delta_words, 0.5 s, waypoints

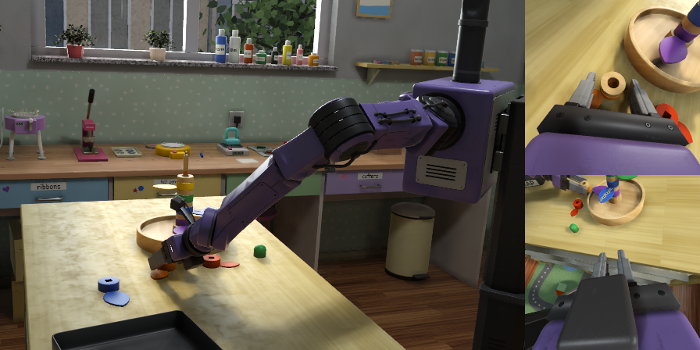R 87 402 1724, -62 57 -53, -65 0 76, 20. L -179 522 1357, -54 57 62, 75 0 66, 59. Camera 543, 1 23 97, 100 -6 0

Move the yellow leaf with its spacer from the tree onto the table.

R right 0 L left 1 up 15 away 1 tipaway 0
